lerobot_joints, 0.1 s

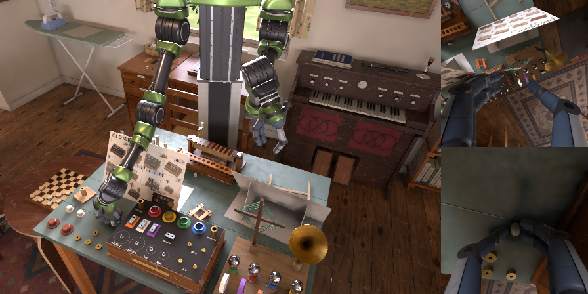R joints 23 36 31 -41 -61 -90, 590 -496 23, 0 4 -100, 7 100 4, 21, tips 0 -20 146, 12 19 147, -12 19 147. L joints -16 53 92 -36 -111 -152, 678 124 538, 3 5 -100, 80 60 5, 44, tips 0 31 145, 12 -31 147, -12 -30 147. Torso joints 729. Base. Camera 1404 -78 1133, -77 5 -64, 4 100 3
{"right_j1.pos": 22.6, "right_j2.pos": 36.2, "right_j3.pos": 31.5, "right_j4.pos": -41.3, "right_j5.pos": -61.1, "right_j6.pos": -90.1, "right_grip.pos": 17, "right_thumb_x.pos": 0.0, "right_thumb_y.pos": -19.8, "right_thumb_z.pos": 145.9, "right_index_x.pos": 11.5, "right_index_y.pos": 18.7, "right_index_z.pos": 147.2, "right_middle_x.pos": -11.5, "right_middle_y.pos": 18.6, "right_middle_z.pos": 146.7, "left_j1.pos": -15.7, "left_j2.pos": 53.0, "left_j3.pos": 91.7, "left_j4.pos": -36.4, "left_j5.pos": -111.3, "left_j6.pos": -151.8, "left_grip.pos": 35, "left_thumb_x.pos": 0.0, "left_thumb_y.pos": 31.0, "left_thumb_z.pos": 145.3, "left_index_x.pos": 11.5, "left_index_y.pos": -30.6, "left_index_z.pos": 146.8, "left_middle_x.pos": -11.5, "left_middle_y.pos": -30.1, "left_middle_z.pos": 146.8, "t1.pos": 729.4, "forward.pos": 0.0, "left.pos": 0.0, "turn_left.pos": 0.0}

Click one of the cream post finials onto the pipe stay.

{"right_j1.pos": 22.6, "right_j2.pos": 36.5, "right_j3.pos": 30.6, "right_j4.pos": -41.5, "right_j5.pos": -60.7, "right_j6.pos": -89.6, "right_grip.pos": 17, "right_thumb_x.pos": 0.0, "right_thumb_y.pos": -19.8, "right_thumb_z.pos": 145.9, "right_index_x.pos": 11.5, "right_index_y.pos": 18.8, "right_index_z.pos": 147.1, "right_middle_x.pos": -11.5, "right_middle_y.pos": 18.0, "right_middle_z.pos": 146.7, "left_j1.pos": -15.7, "left_j2.pos": 53.0, "left_j3.pos": 91.7, "left_j4.pos": -36.4, "left_j5.pos": -111.3, "left_j6.pos": -151.8, "left_grip.pos": 35, "left_thumb_x.pos": 0.0, "left_thumb_y.pos": 30.6, "left_thumb_z.pos": 145.3, "left_index_x.pos": 11.5, "left_index_y.pos": -30.1, "left_index_z.pos": 146.1, "left_middle_x.pos": -11.5, "left_middle_y.pos": -30.3, "left_middle_z.pos": 147.0, "t1.pos": 729.4, "forward.pos": -0.1, "left.pos": -0.1, "turn_left.pos": 0.0}
